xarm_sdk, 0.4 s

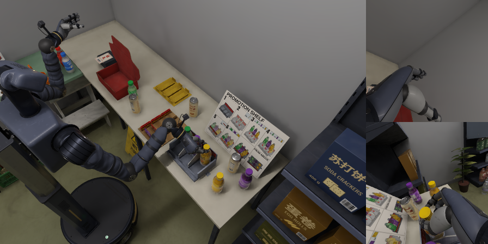R 524 -536 173, 62 -53 -57, -65 -76 0, 15, tips 14 26 124, 15 67 125, 7 45 63, -10 43 56, -22 41 51. L 547 331 543, 92 -40 5, -40 -92 -1, 96, tips 15 12 123, 21 -106 124, 4 -106 125, -13 -107 122, -28 -104 102. Base. Camera -70 -867 1272, 47 38 -80, 62 -78 -1
right.set_servo_cartesian([524.3, -536.4, 172.8, 179.9, -54.9, -40.3])
right.set_gripper_position(135)
right.move_thumb(14.2, 25.7, 123.8)
right.move_index(14.7, 67.3, 124.9)
right.move_middle(6.6, 44.7, 62.8)
right.move_ring(-10.0, 42.7, 56.0)
right.move_little(-21.7, 41.5, 51.2)
left.set_servo_cartesian([547.0, 330.7, 543.2, -8.2, -87.2, 164.7])
left.set_gripper_position(850)
left.move_thumb(15.0, 12.0, 123.1)
left.move_index(21.1, -105.6, 124.2)
left.move_middle(4.0, -106.2, 125.3)
left.move_ring(-12.6, -106.9, 121.5)
left.move_little(-28.2, -104.4, 102.2)
base.move(0.0, 0.0, 0.0)

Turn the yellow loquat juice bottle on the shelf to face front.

right.set_servo_cartesian([523.8, -536.1, 173.7, 179.9, -54.9, -40.6])
right.set_gripper_position(0)
right.move_thumb(16.1, 41.9, 119.4)
right.move_index(17.2, 51.7, 120.6)
right.move_middle(6.6, 44.7, 62.7)
right.move_ring(-10.1, 43.0, 55.9)
right.move_little(-21.0, 40.6, 51.8)
left.set_servo_cartesian([546.5, 331.1, 543.2, -7.5, -87.1, 164.0])
